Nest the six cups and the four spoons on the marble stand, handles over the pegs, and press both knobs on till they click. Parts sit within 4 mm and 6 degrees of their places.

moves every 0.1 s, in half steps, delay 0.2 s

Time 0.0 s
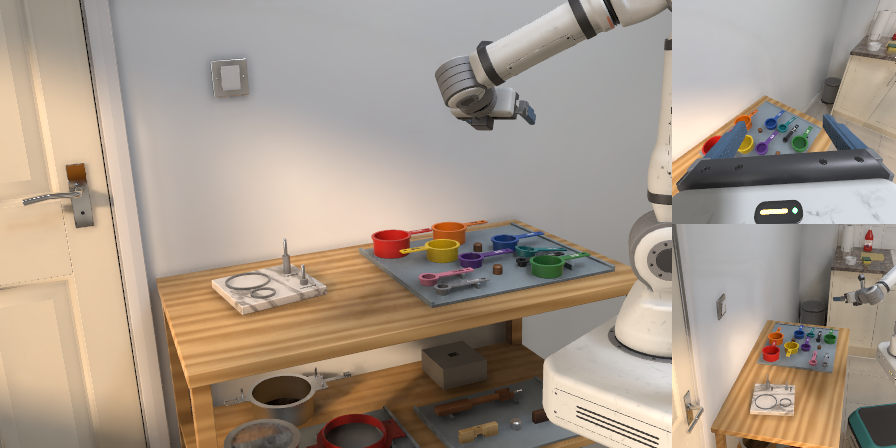C516 R580550593548540578586499448110e632494516

hold
B501500495
B505500482
B510500463
R500502504 B514500444
R502500502 B516500427
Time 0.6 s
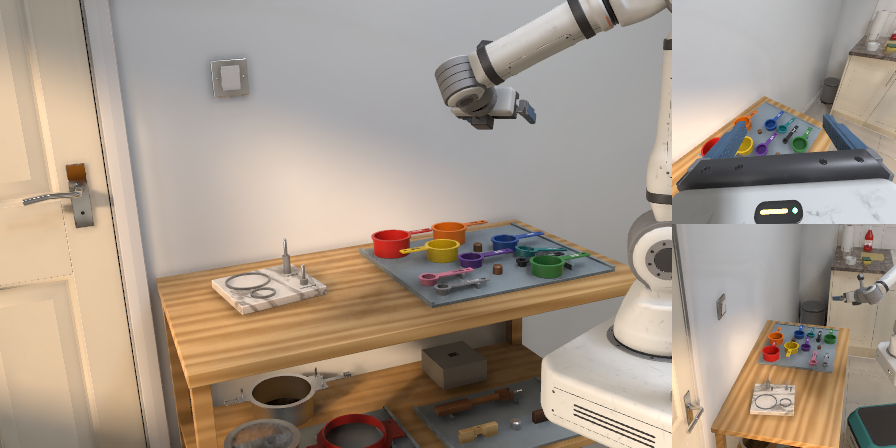C516 R581549597550540577584499446110e631494518

B518499415
B518499407
B518498406
B515498410
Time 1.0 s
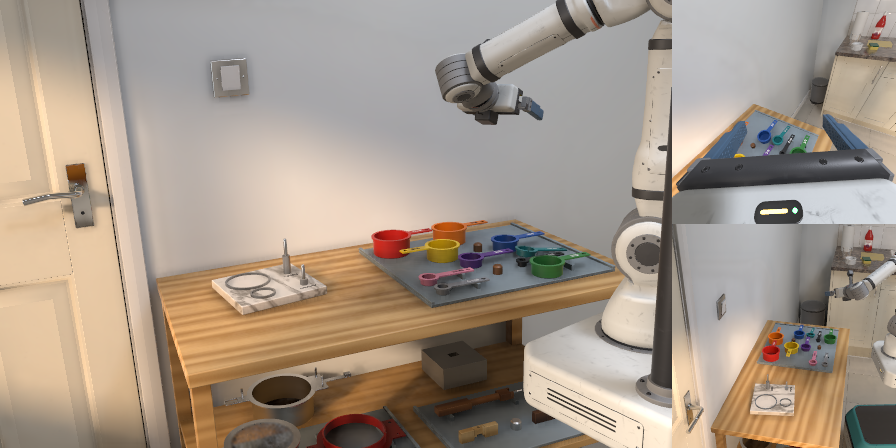C516 R591549611561540568575499434110e628494525

B511498424
B507497445
hold
hold
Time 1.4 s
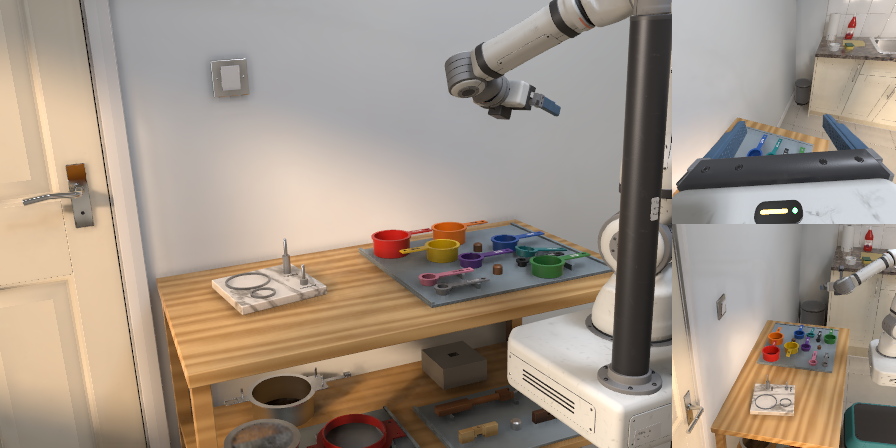C516 R604549621572540557562499422110e627494530

R498500498
hold
hold
hold
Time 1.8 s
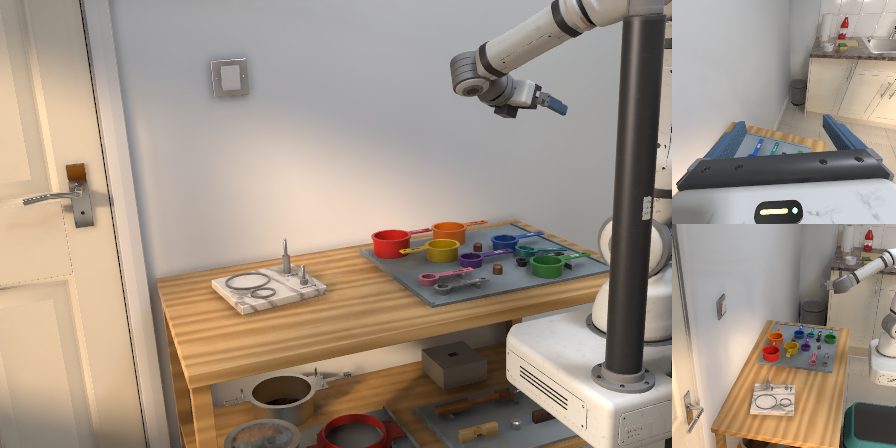C516 R606550621573540556561499421110e627494530

hold
R486490513495502509460 B500500500
R471484527490504519460
R461486538487504527460
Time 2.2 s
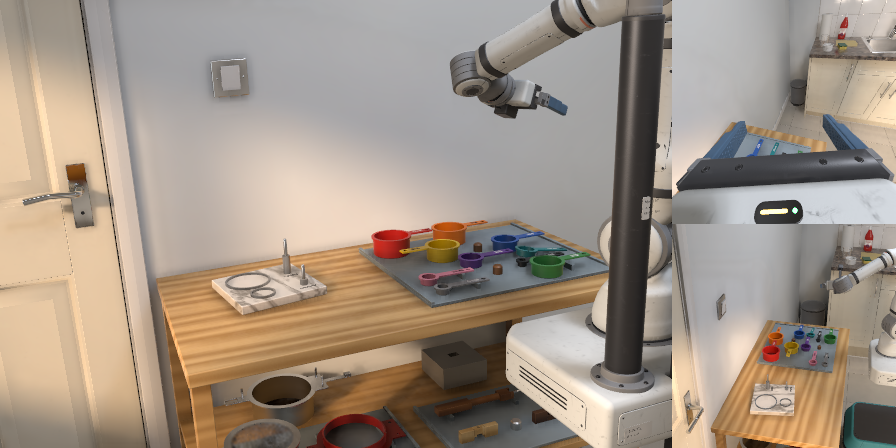C516 R604548623571545554560500420103e626494531

R455494541484504530460
R455498543484506532460
R453502543482506532460
R453504543482506532464
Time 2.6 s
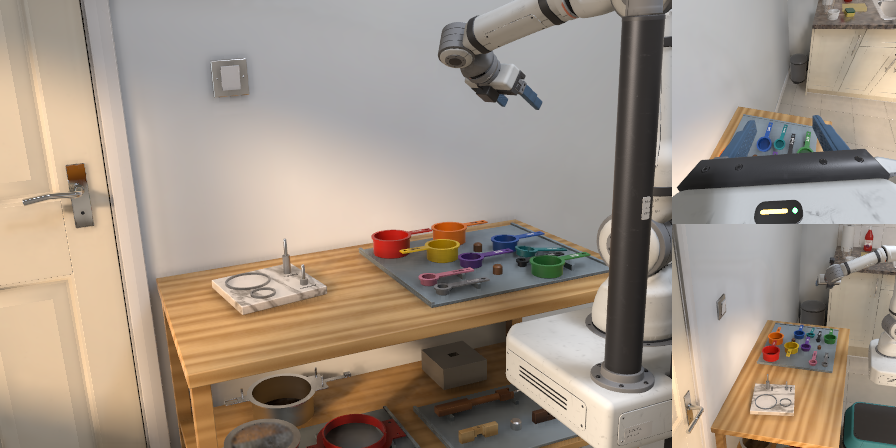C516 R594547631561566544556503418067e620494537

R455504543484506532500
R455504543484504532500
R455504543484504532500
R453506543484506532500
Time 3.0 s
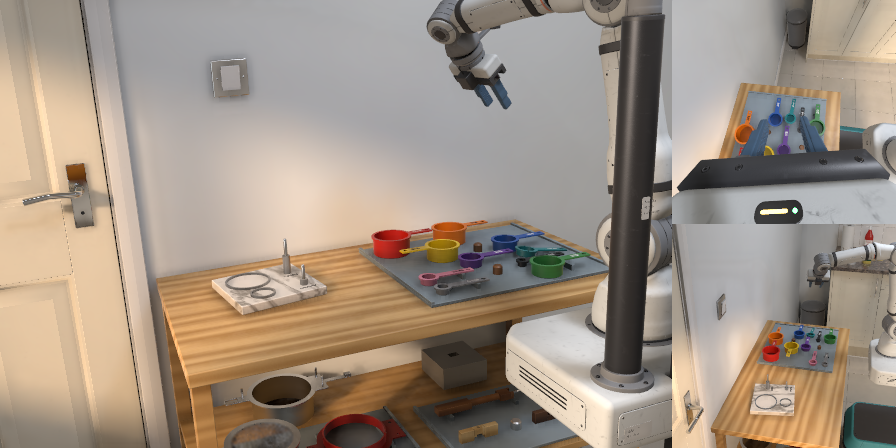C516 R585548639546582533553505415036e613495547

R453508543484506532500
R455510543484506532500
R455510543484506532500
R453516543484504532500
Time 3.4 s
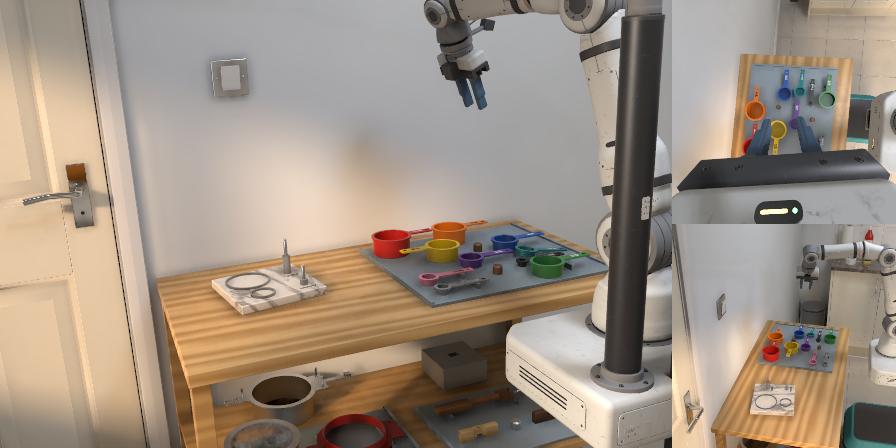C516 R573549650523595519546506412036e608498559

R453522543484506532500
R455528543484506532500
R455536543484506534500
R453548541484506534500
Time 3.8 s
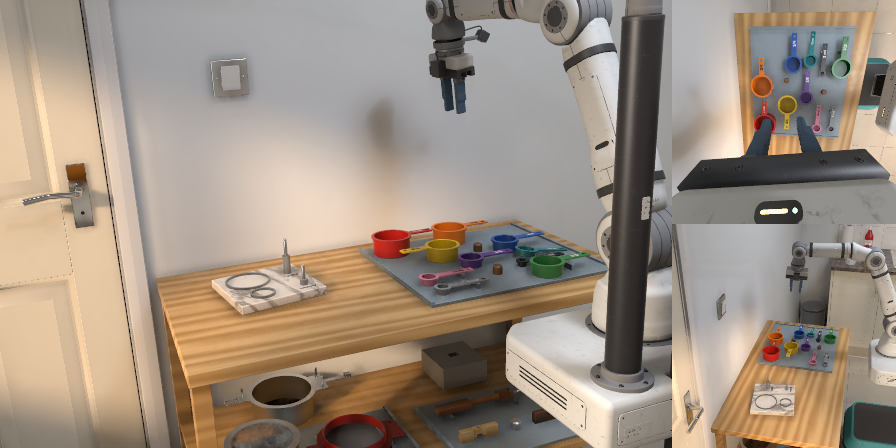C516 R564553658503600508542506409036e604504572

R453560541484506532500
R455574539484504530500
R461586538485504528500
R466594532487504525500
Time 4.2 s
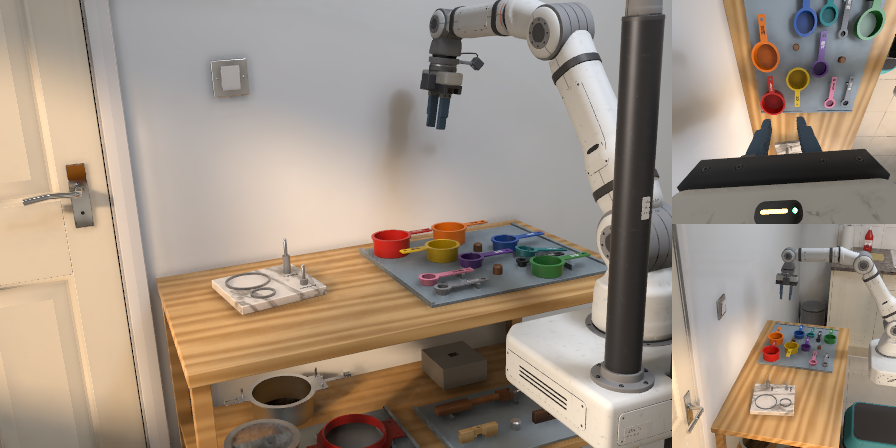C516 R553566667479598495537503407036e602511585

R471598525490504521500
R478600518492504517500
R482602514494502513500
R486604513497502510500
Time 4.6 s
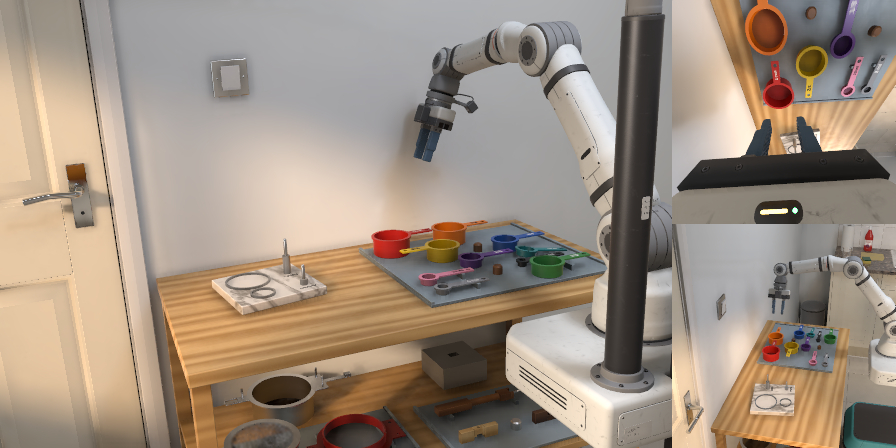C516 R547587673464592487534501406036e600519595

R491602509497502508500
R495596506
R496590504500500502500
R498576500500500502500
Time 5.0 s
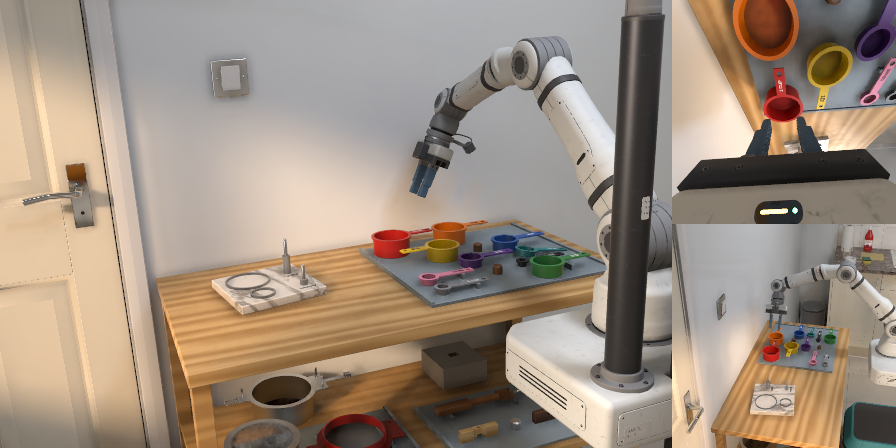C516 R545609675458590485533500406036e599526602

R500558500
R500534500
R500516500
hold
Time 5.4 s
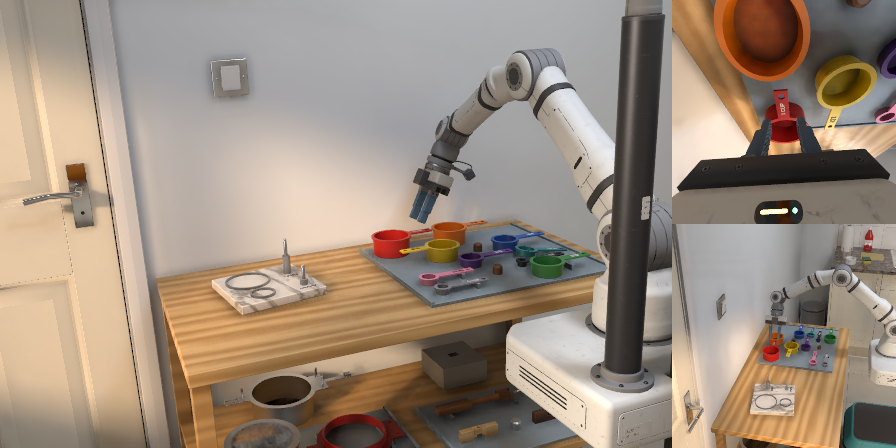C516 R544623676458589485533500406036e597530606

hold
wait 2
R500500498
hold
hold
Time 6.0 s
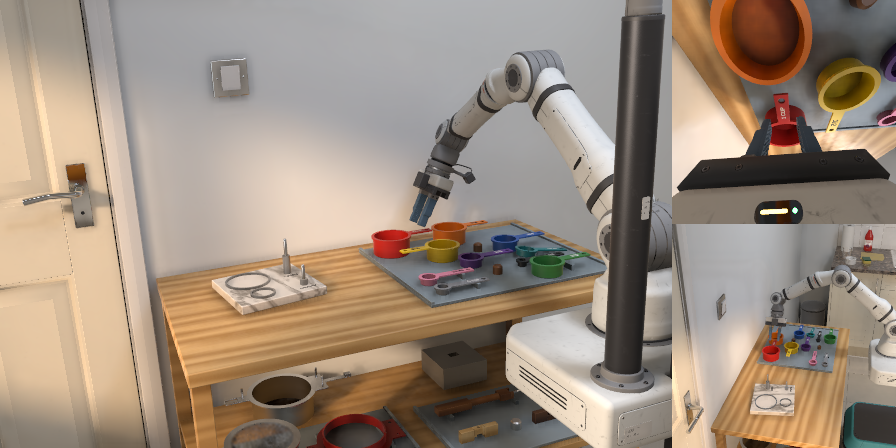C516 R544623676458589485533500406036e597530606

hold
R498512500
R496524500500500500493
R496524500
R498516500
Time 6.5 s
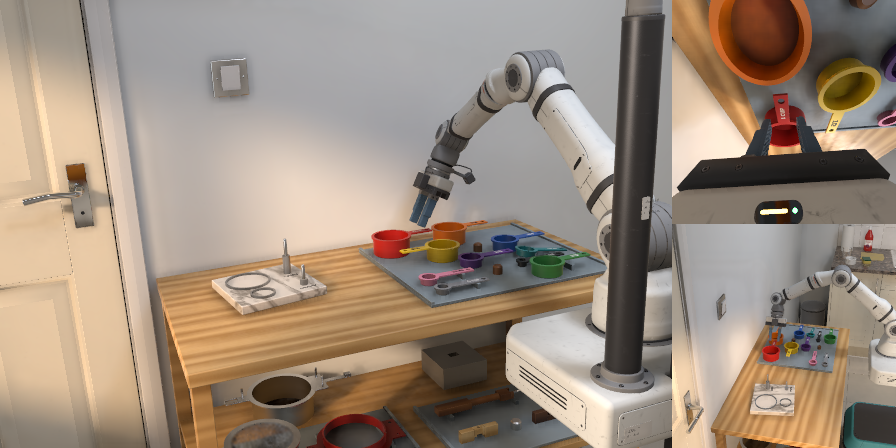C516 R544625676458589485533500406036e597531607

hold
hold
R502498500500500500482
hold
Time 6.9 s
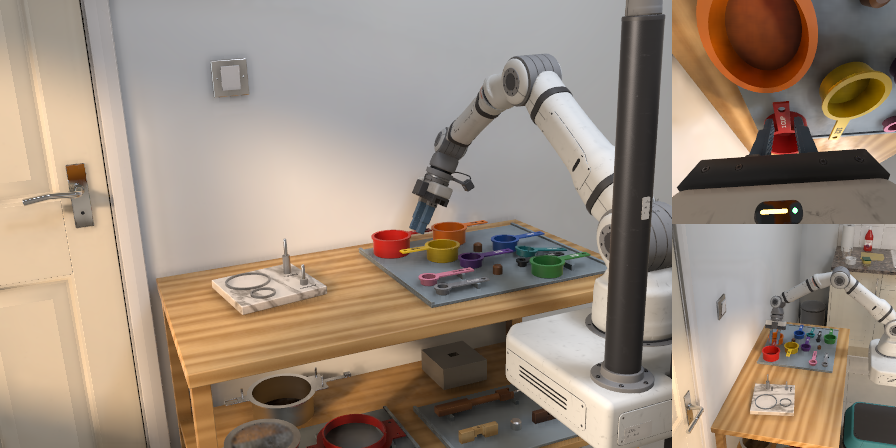C516 R543628676458589485533500406029e597532608

R500500500
hold
hold
hold
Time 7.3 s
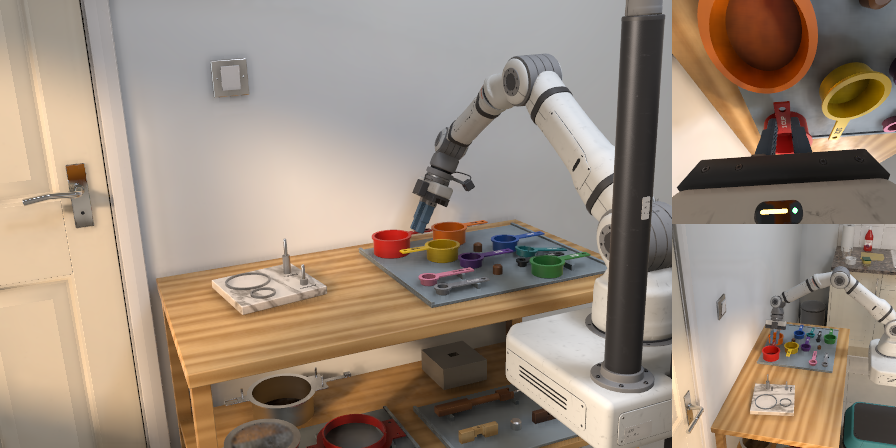C516 R544628676458589485533500406019e597532608

R500476500
R496452498
R489428493
R477418487
R460416479500498500500
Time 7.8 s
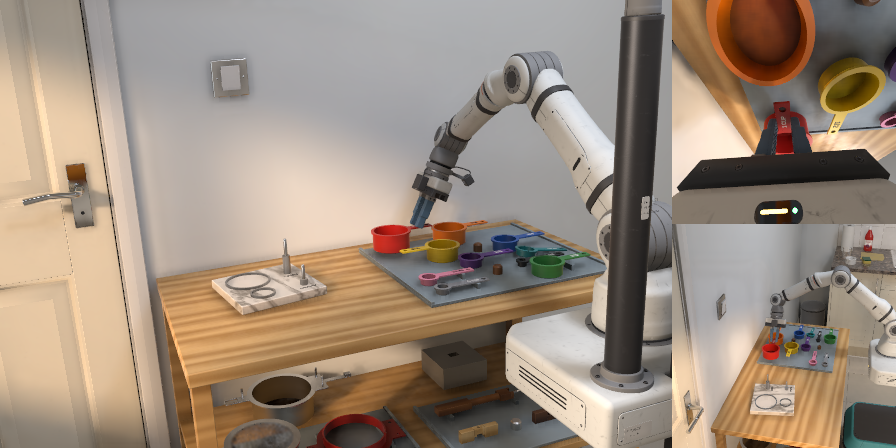C516 R543621675458589485533500406019e597529605

R443424471
R428438464500496500500
R420450459
R414464456500496502500
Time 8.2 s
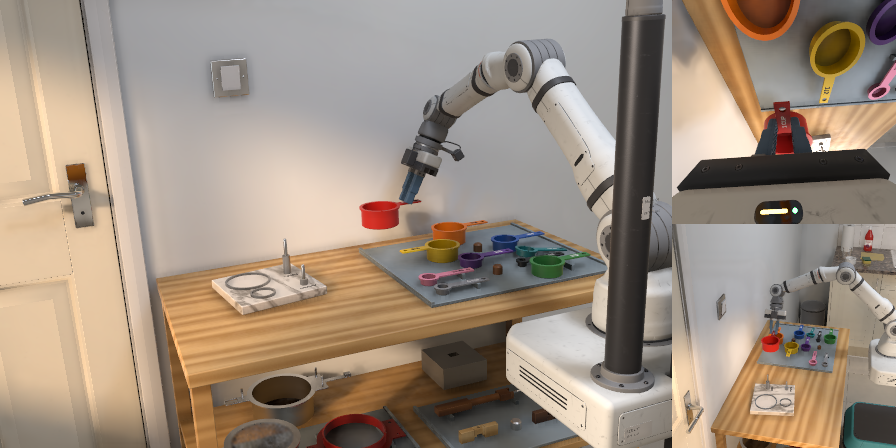C516 R533604670458590485534500406019e593524598

R411474454500494502500
R409482453
R409490453498496500500
R409494453500494502500
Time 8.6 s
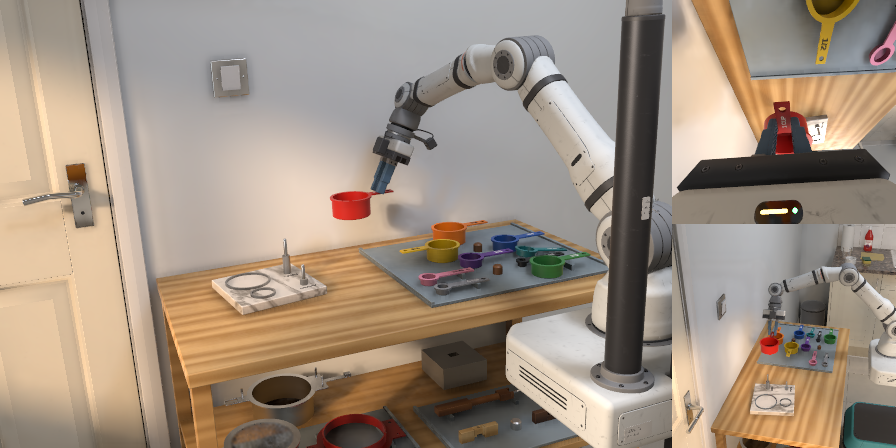C516 R512596659459590484538500407019e585523593

R407498453500494502500
R407500451500496502500
R409504451500496500500
R409508453500496500500
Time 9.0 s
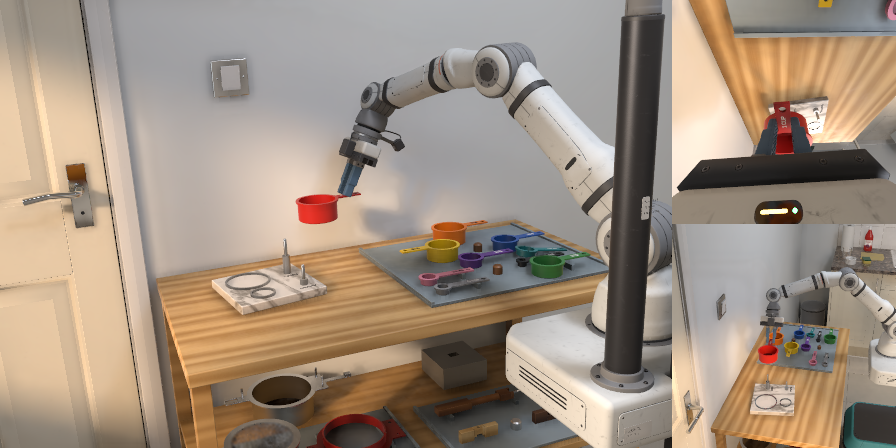C516 R494596650459590482541500409019e575527590

R409512453500496502500
R411518454500496502500
R415524454500496502500
R424534459500496502500
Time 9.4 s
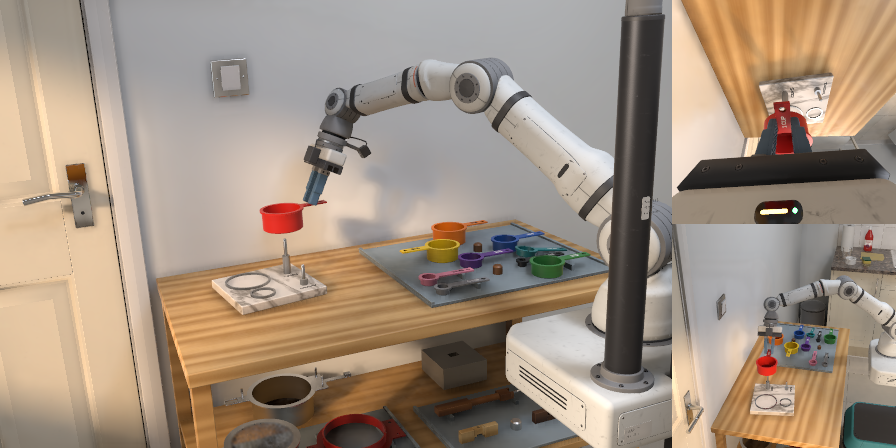C516 R475598639460590480544500410019e564535588

R437542467500496502500
R460546479
R479544490
R493528495
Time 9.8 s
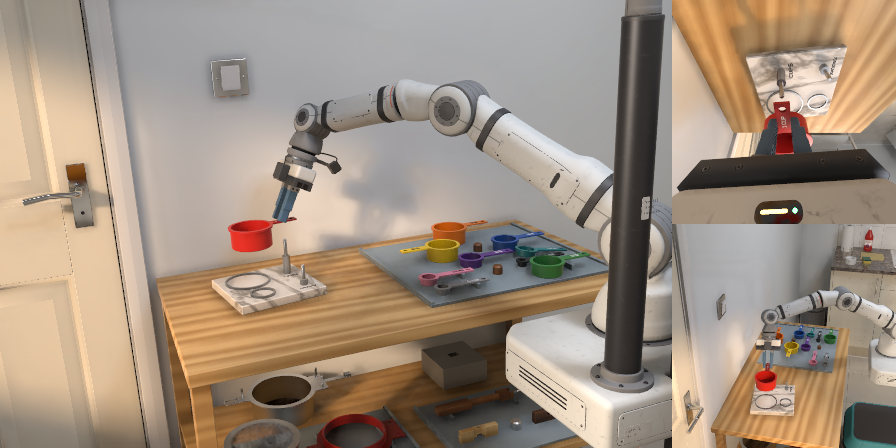C516 R459606631460589479546500411019e555545587

R498512498
R502502500
R502500500
hold
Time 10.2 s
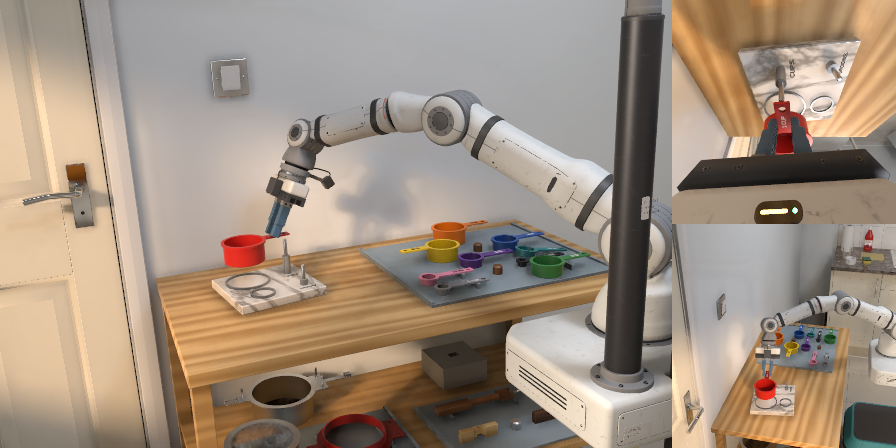C516 R458612630460589479546500411019e554546587

R500500500
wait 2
R500504500500498500500
R502510500
R502514500500498498500
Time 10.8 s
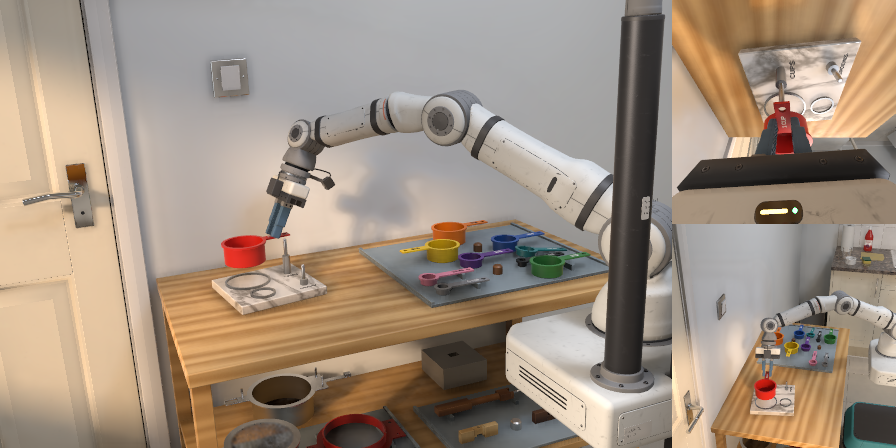C516 R458612630460589479546500411019e554546587

R500514500
R500522500
R500532500
R500536500
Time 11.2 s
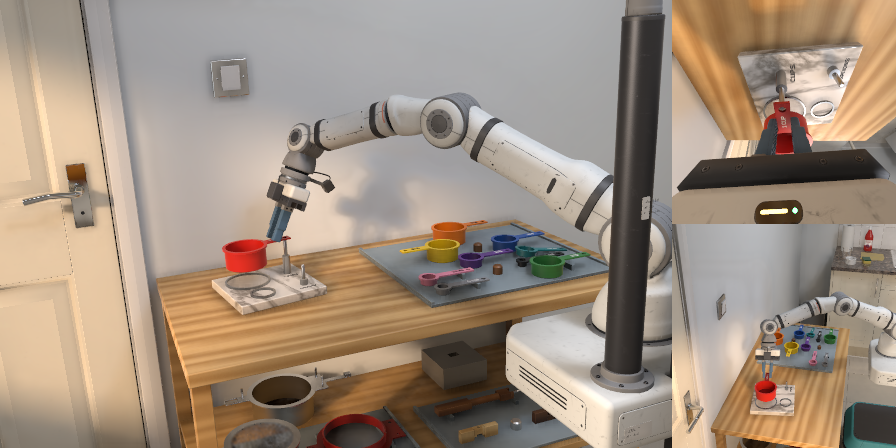C516 R458615630461590479548500412019e553548587

R500534500
R500524500
R502512500500500500512
R502504498
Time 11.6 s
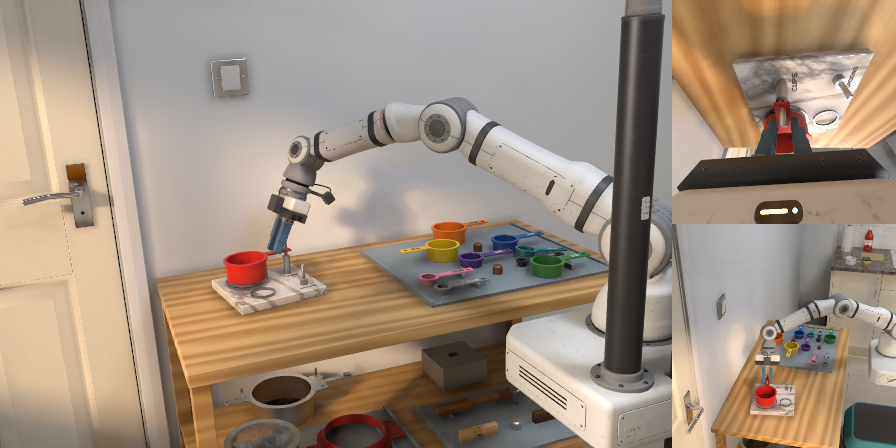C516 R458623630461590479548500412019e552550588

hold
R500500500
R500498500
R508482503
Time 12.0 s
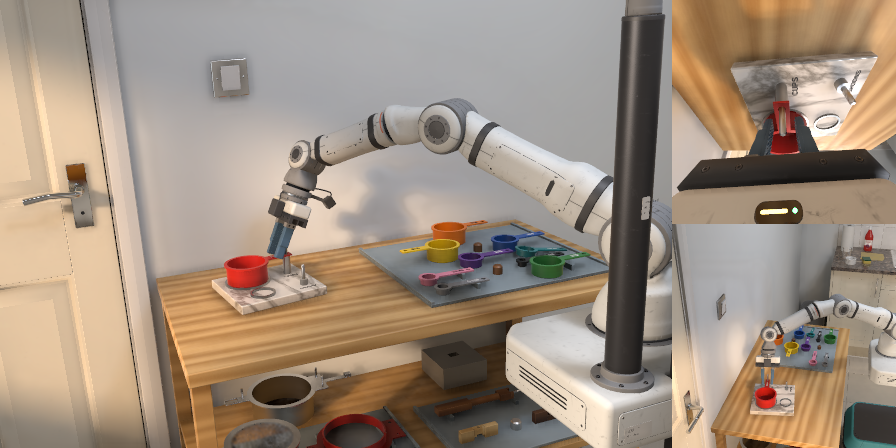C516 R458624630461590479548500412031e552550588

R521468510500500502505
R548470524500502502500
R571482534498504500500
R586490542
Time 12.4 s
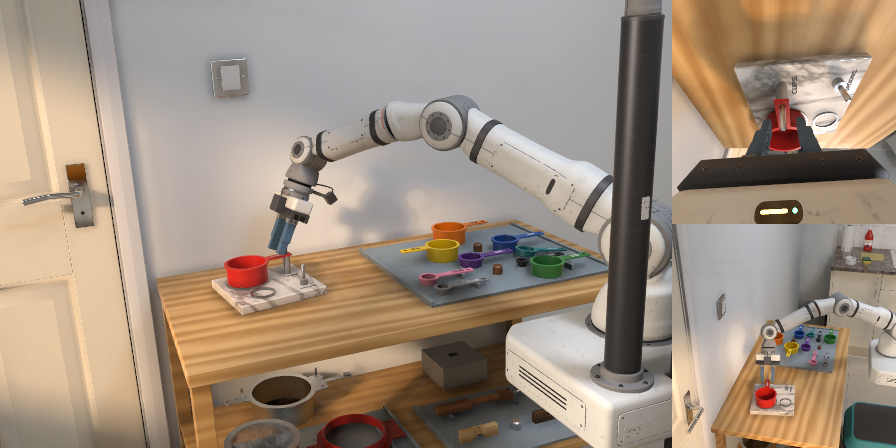C516 R461620632461589479547500412036e556545589

R592492545500502500500
R593494545500504500500
R594496543
R593500545500504498500
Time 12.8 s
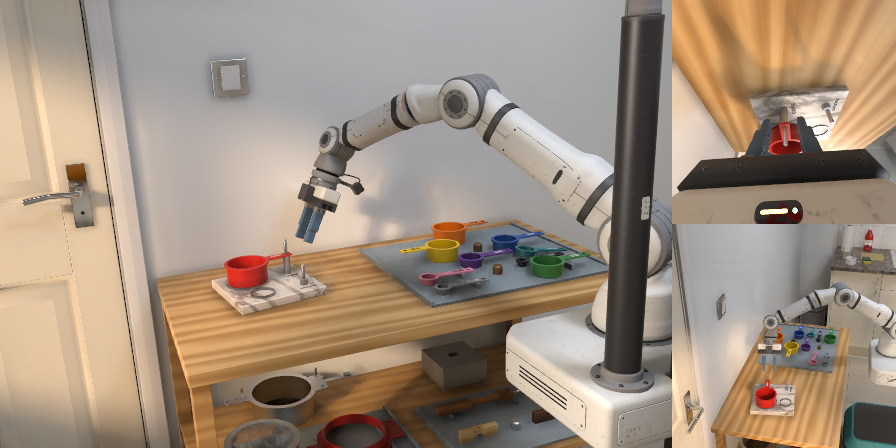C516 R480618641460589479545500411036e567536592

R593500545
R593500545500502500500
R593500545500504500500
R593500545
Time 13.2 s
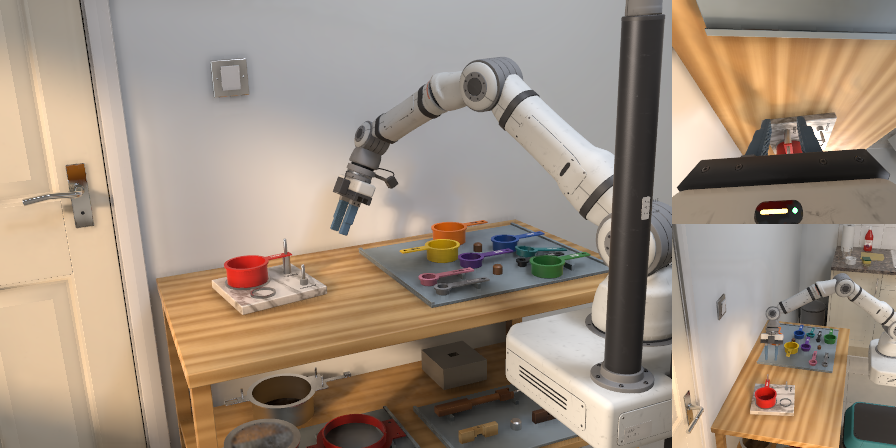C516 R500617651459589481543500410036e577530596

R594500543500502498500
R593502545500504498500
R593504545500504500500
R593502545500504500500
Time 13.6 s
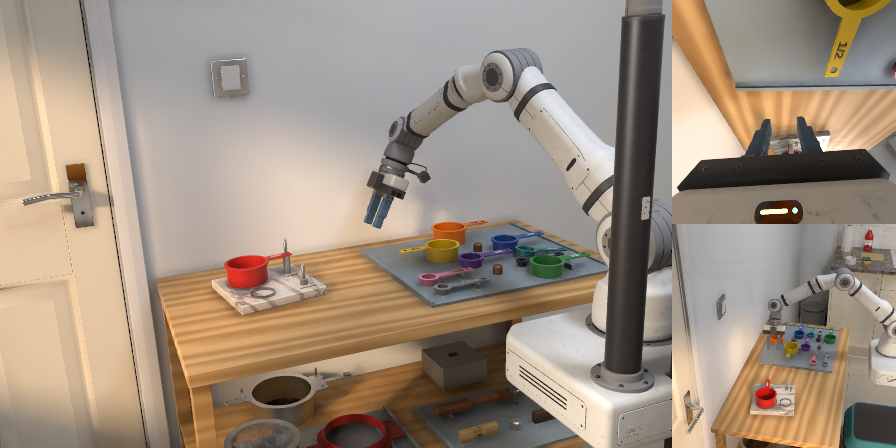C516 R520618661459589482540500409036e587528599

R593502545
R594502543500504500500
R594504543
R593506545500504500500
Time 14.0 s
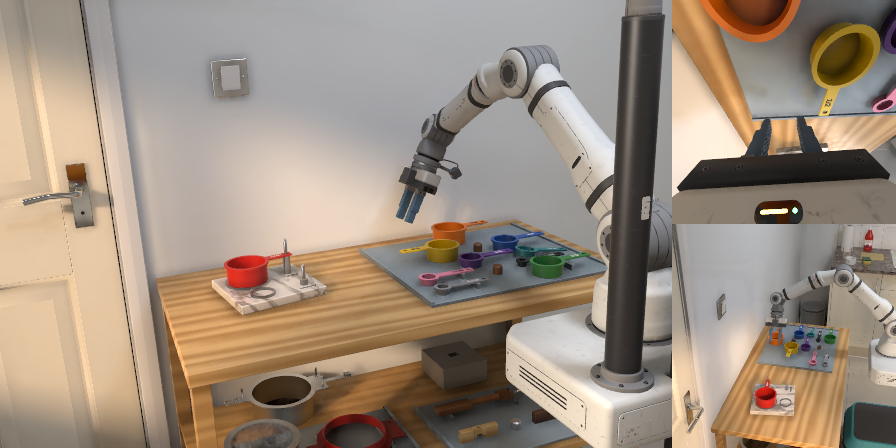C516 R541618672458589483538500407036e597528604

R593506545
R593508545500504498500
R592508543
R584510540500502500500
